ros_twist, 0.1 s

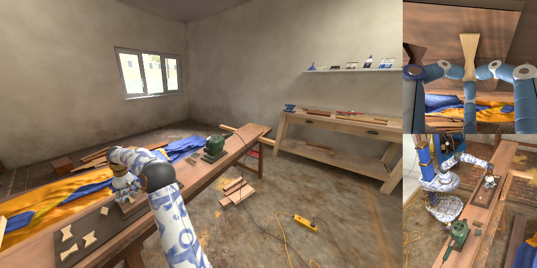R 617 -54 122, 3 0 -100, 46 89 1, 16, tips 0 -17 133, 14 8 133, -13 8 132. Base. Head -49 23. Camera 1 81 685, 60 -69 -39, -75 -66 0

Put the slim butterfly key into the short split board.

twist: {linear: {x: -0.001, y: 0.000, z: -0.022}, angular: {x: 0.00, y: 0.00, z: 0.00}}
gripper: {position: 0.001}
thumb: {thumb_x: 0.000, thumb_y: 0.000, thumb_z: 0.000}
index: {index_x: 0.000, index_y: 0.000, index_z: 0.000}
middle: {middle_x: 0.000, middle_y: 0.000, middle_z: 0.000}
cmd_vel: {linear: {x: 0.000, y: 0.000}, angular: {z: 0.00}}
head: {pan: 0.00, tilt: 0.00}
